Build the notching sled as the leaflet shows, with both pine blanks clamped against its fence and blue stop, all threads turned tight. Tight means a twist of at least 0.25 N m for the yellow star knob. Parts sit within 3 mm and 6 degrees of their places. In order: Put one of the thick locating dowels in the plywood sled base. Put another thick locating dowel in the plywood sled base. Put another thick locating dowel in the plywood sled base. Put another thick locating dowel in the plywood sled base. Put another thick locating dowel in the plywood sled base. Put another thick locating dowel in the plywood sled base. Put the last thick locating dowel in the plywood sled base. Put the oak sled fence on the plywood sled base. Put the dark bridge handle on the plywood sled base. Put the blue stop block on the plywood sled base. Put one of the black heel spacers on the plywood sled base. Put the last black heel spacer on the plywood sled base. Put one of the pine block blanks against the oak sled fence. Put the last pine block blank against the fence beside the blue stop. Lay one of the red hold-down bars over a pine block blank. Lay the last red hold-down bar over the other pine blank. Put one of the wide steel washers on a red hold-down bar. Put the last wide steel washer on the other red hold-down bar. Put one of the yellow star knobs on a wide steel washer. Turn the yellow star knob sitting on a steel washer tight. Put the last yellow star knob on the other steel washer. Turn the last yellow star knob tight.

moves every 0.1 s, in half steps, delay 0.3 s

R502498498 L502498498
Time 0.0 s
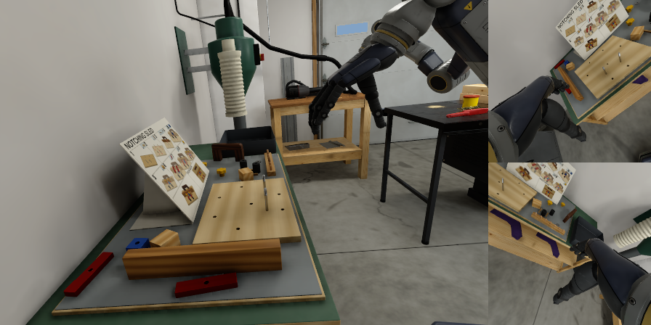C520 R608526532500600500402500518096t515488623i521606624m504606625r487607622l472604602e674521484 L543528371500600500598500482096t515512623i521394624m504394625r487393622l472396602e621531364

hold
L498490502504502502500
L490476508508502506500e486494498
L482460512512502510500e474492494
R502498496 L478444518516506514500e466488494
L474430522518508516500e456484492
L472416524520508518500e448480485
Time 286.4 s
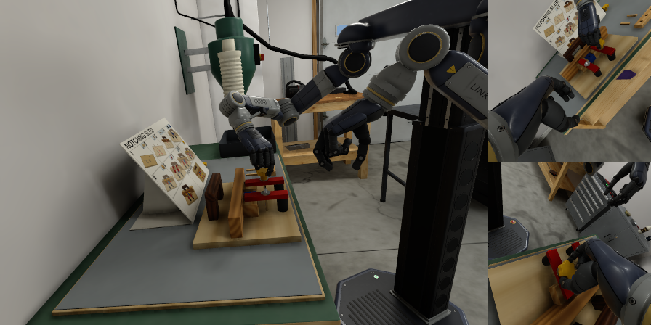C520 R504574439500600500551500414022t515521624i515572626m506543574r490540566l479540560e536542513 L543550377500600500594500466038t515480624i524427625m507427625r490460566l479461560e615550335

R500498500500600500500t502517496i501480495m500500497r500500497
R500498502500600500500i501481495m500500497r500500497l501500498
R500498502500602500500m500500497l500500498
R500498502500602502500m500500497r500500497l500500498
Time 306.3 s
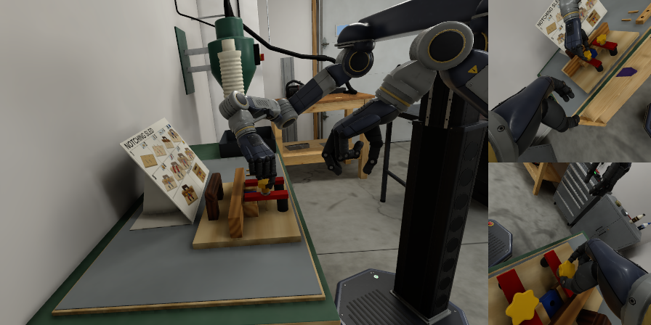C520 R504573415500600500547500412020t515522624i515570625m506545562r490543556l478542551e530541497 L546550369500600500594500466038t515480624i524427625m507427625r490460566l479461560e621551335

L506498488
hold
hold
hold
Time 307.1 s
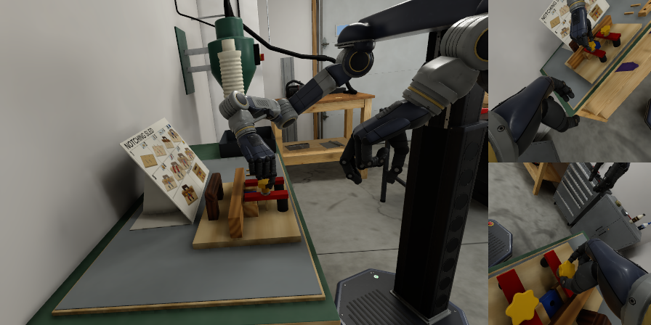C520 R504573415500600500543500410020t515522624i515570625m506545562r490543556l478542551e530541497 L550550358500600500594500466038t515480624i524427625m507427625r490460566l479461560e627552335

R500500500500604500500
R500500500500604500500
R500500500500604500500
R498500502500606502500e499512446
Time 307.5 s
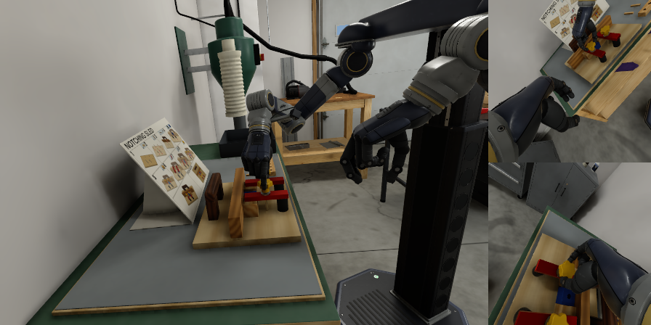C520 R503573415501600500457500410020t514522624i516570625m506545562r490543556l478542551e541552505 L550550358500600500594500466038t515480624i524427625m507427625r490460566l479461560e627552335

R498500502502606502500
R498500502502606500500t502514497i501486497
R498500504502606500500t500505499i500495499e485484412
R498500504502598500500t500499500i500501500
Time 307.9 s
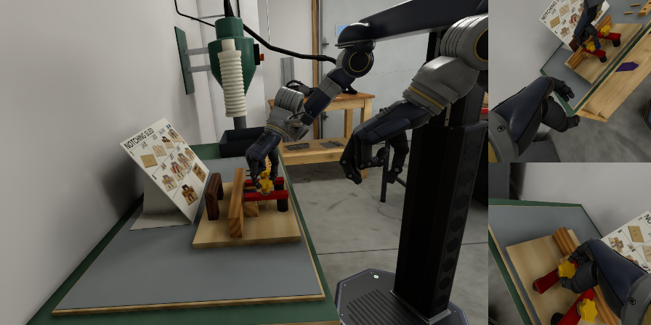C520 R503573414500600499409500459020t514522624i516570625m506545562r490543556l478542551e542555498 L550550358500600500594500466038t515480624i524427625m507427625r490460566l479461560e627552335

R500500504502560500500t500498500i500502500
R502498504502520500500t500498500i500504500
Rt501497500i500504500
R502500504500492500500t501494500i500506500m500499505r500498503l500499504
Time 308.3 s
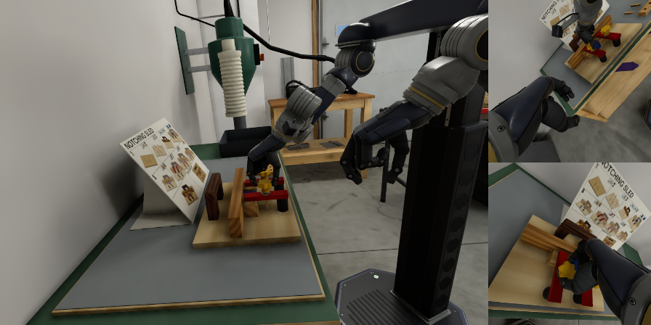C520 R503573414500600499405500531023t513520624i516571625m506545562r490543556l478542551e540553479 L550550358500600500594500466038t515480624i524427625m507427625r490460566l479461560e627552335

R502500502500454500500t501496500i500505500m500498507r500497504l500499503
R504500502500412498500m500499508r500499505l501498506e505512578
R504498504500394500500t501500500m500500506r500499503l501499503
R502498504500390500500m500500505l500500503
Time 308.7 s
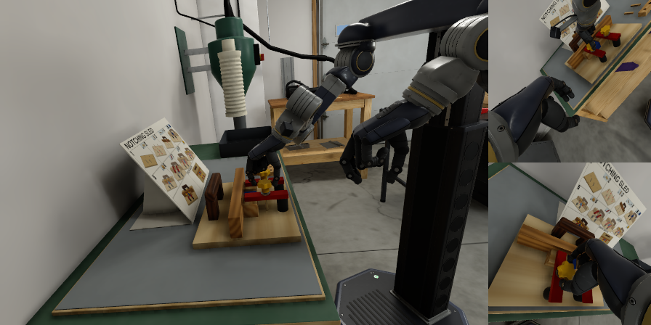C520 R503573415500600500404500527030t514516625i515576625m506544565r490542558l478541553e540552478 L550550358500600500594500466038t515480624i524427625m507427625r490460566l479461560e627552335

R502498502500390500500r500500502l500500502e505496578
R502498500498390500500r500500502
R502498502498394500500r500500502
R502498502498396498500r500500502l501500501
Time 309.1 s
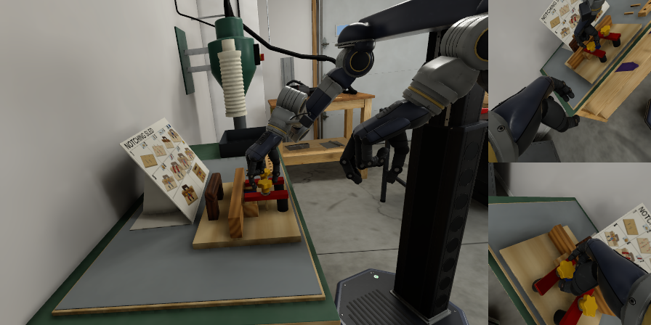C520 R503573415500600501413501450031t515515624i515578625m506543573r490540562l478540557e542555495 L550550358500600500594500466038t515480624i524427625m507427625r490460566l479461560e627552335

R500498502498394498500r500500502
R500496500498392498500r500500502
R502496500498390498500l500500501
R502496500498390500500
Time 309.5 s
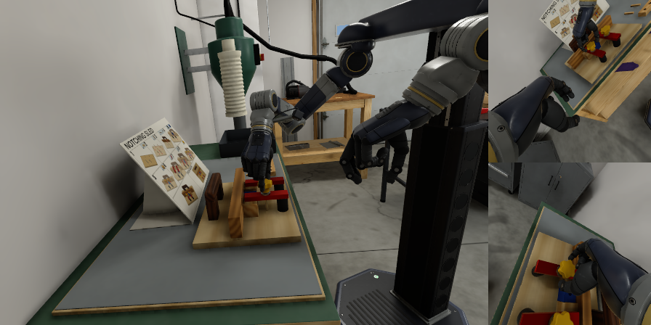C520 R503573415500600502487502401031t515515624i515578625m506543574r490540565l479539559e537548505 L550550358500600500594500466038t515480624i524427625m507427625r490460566l479461560e627552335

R502498500498392500500
R502498500498392498500t500504500i500497500e461432410
R504498502500392500500t500505500i500495500
R502496502500396500500t500505500
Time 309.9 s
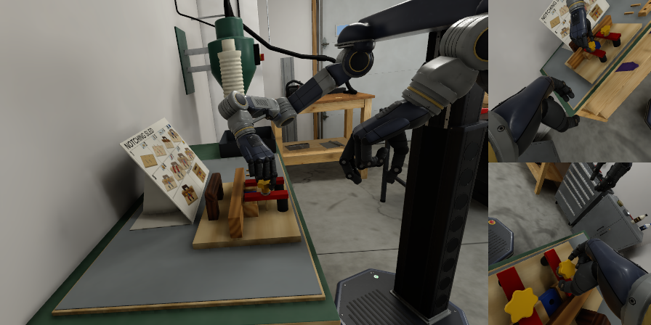C520 R503573415499600501557501418031t515515624i515578625m506543574r490540566l479539560e530539497 L550550358500600500594500466038t515480624i524427625m507427625r490460566l479461560e627552335

R502496502500434500500t500505500i500495500
R502498502500482500500t500504500i500495500
R502502504500538502500t500504500
R502502504500584502500t500504499i500497499e505544584
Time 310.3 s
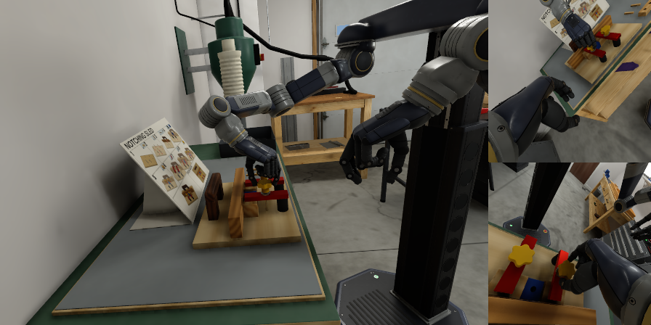C520 R503573415501600500598499482024t515519625i516574625m506543574r490540566l479539560e524525476 L550550358500600500594500466038t515480624i524427625m507427625r490460566l479461560e627552335

R500500506500606500500t502511498i501491498m500500498r500500498l500500498
R500500504500610500500t503517496i502484496m500500497r500500497
R502500502500610500500t504517496i502482496m500500497l501500497e537560588
R502498502498610500500t503518496i502480495m500500497r500500497
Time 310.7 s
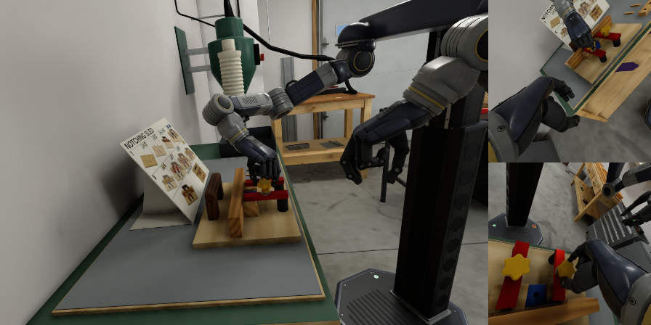C520 R503573415500600501585501447021t514521624i516572625m506543574r490540566l479539560e524529482 L550550358500600500594500466038t515480624i524427625m507427625r490460566l479461560e627552335

R502498502498608500500m500500497r500500497l501501498
R502498502498606502500i502481495m500500497l500500498
R500498502500606502500t504517496i502483496m500500497r500500497l500500498
R500498502500606500500t504515496i502484496m500500497l500500498
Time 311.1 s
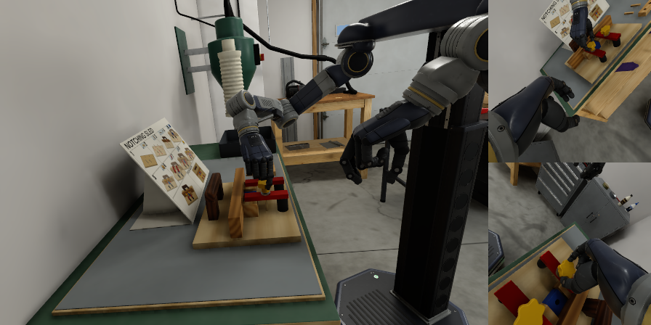C520 R503573415500600501517501402019t514523624i516571625m507543570r490540562l479540557e532542501 L550550358500600500594500466038t515480624i524427625m507427625r490460566l479461560e627552335

R502498502500606500500t503514497i501485497m500500497r500501497l500501498
R502498500500608502500m500500497l500501498
R502498500500610502500r500501498l500501498e497508436
R500498502500612502500t502512498i502487497m500501498
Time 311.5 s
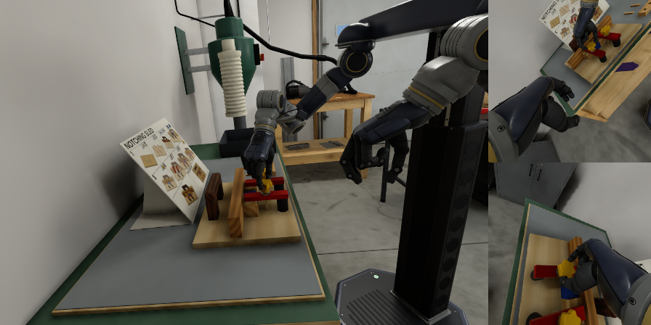C520 R503573415501600501441501419019t515523624i516571625m507544566r490540559l479540554e540551505 L550550358500600500594500466038t515480624i524427625m507427625r490460566l479461560e627552335

R500500502500612502500t501505499i501494499m500501500
R500498502502608502500t499500500i500501500m500500501r500500501l500500501e487484402
R502498502502576502500t500499500i500503500
Rt501498500i500504500
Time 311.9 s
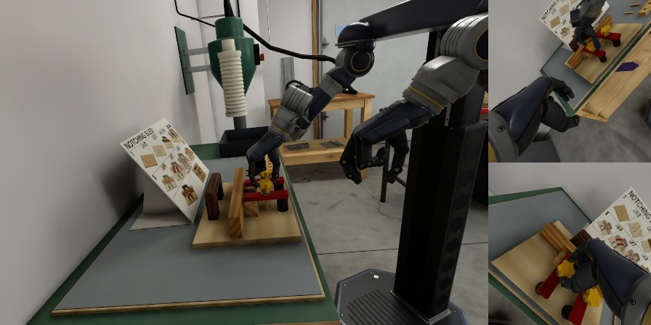C520 R503573415501600500401501490020t515522624i516570625m507544563r490541557l478541552e540553492 L550550358500600500594500466038t515480624i524427625m507427625r490460566l479461560e627552335

R500498502500474500500t501497500i500504500
R500498504500424500500t501494500i500505500m500499504r500500502l500500502e501508568
R502498504500398500500m500500506r500500504l500500503
R502500502500392500500t500497500m500500506r500499503l501498505
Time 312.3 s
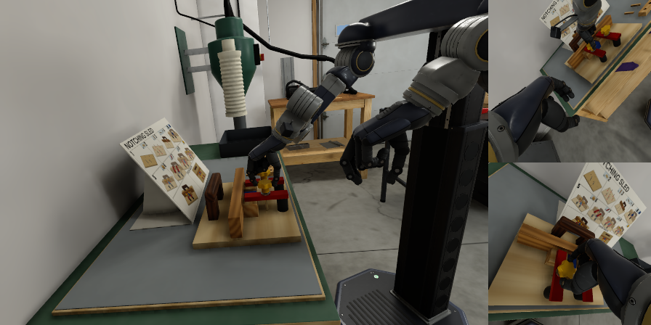C520 R503573415500600500405500530024t515520625i516574626m507544565r491541558l478541553e539551478 L550550358500600500594500466038t515480624i524427625m507427625r490460566l479461560e627552335

R502500500498390500500m500500505l501498503e509498582
R504498500498390500500m500500504r499500502l500500502
R502496502498392500500r500500502l500500502
R500498502498394500500r500500502
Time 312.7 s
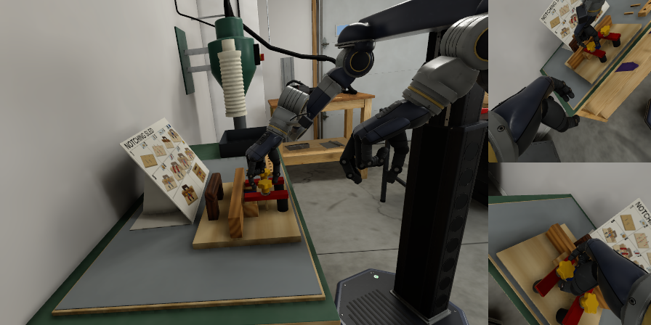C520 R503573415501600501410501456031t515515625i516578626m507543571r491541561l479540557e540554495 L550550358500600500594500466038t515480624i524427625m507427625r490460566l479461560e627552335

R500498502498396500500r500500502
R502498500498398500500r500500502
R502496500498396498500r500500502
R502498500498392498500
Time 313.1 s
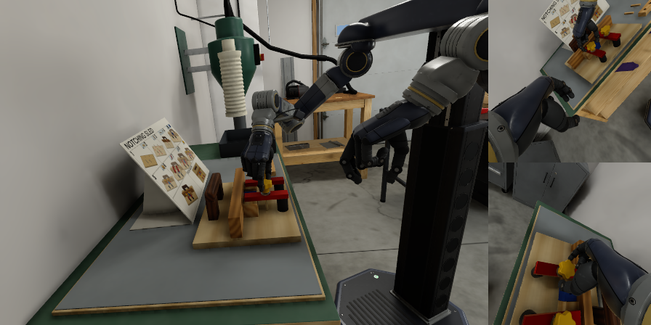C520 R503573415500600502472501404031t515515624i516578626m507543574r490540564l479539559e539549506 L550550358500600500594500466038t515480624i524427625m507427625r490460566l479461560e627552335

R502498500498392500500
R502498500498392500500e459436414
R502498500500390500500t500505500i500495500
R502498502500390500500
